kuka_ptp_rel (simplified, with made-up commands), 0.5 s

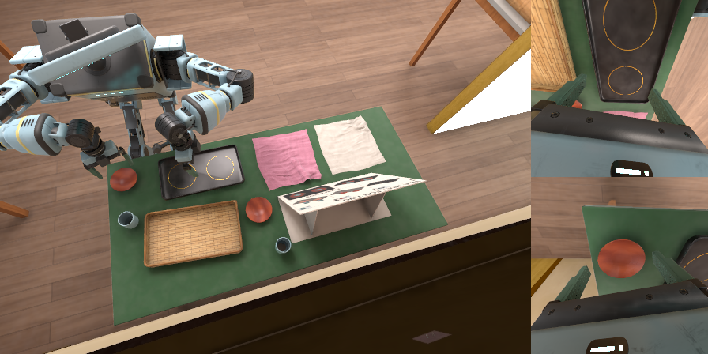R joints 144 22 -96 112 -83 81 -111, 461 -31 71, 14 6 -99, -36 93 0, 110. L joints 146 51 -90 105 99 -107 136, 508 292 143, 2 15 -99, -99 13 0, 110. Torso joints 250. Base. Camera 983 433 999, -39 11 -91, 17 98 4

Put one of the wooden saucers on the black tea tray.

R: PTP_REL {A1 -4.27, A2 -1.16, A3 -2.91, A4 -1.88, A5 -5.11, A6 -2.73, A7 -0.40}
L: PTP_REL {A1 0.02, A2 0.05, A3 0.01, A4 0.07, A5 0.01, A6 0.00, A7 0.02}
